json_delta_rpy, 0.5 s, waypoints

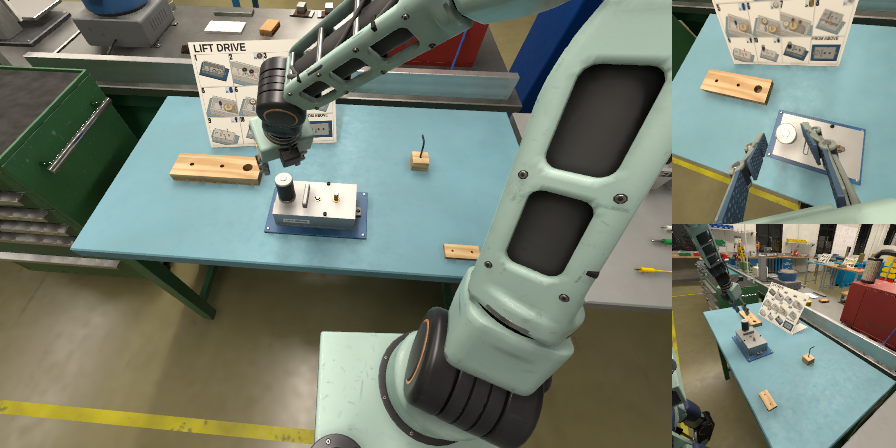R 459 273 210, 42 20 -88, 43 -90 0, 60. Base. Camera -11 137 692, 54 2 -84, 3 -100 0

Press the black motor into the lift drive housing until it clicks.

{"arm": {"position": {"x": 0.0, "y": 0.0, "z": 14.0}, "rotation": {"roll": 0.3, "pitch": -0.1, "yaw": 0.0}}, "base": {"forward": 0.6, "left": -0.1, "turn_left": 0.0}}
